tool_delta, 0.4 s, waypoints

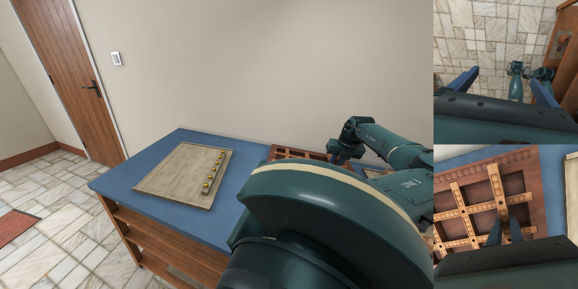R 518 406 533, 9 97 21, 92 0 -40, 17. L -379 321 -179, -1 100 0, 54 1 84, 110. Base. Head -57 30. Camera 469, 0 50 87, 100 0 0

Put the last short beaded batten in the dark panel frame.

R494500522500500500492 L500500500 E501500
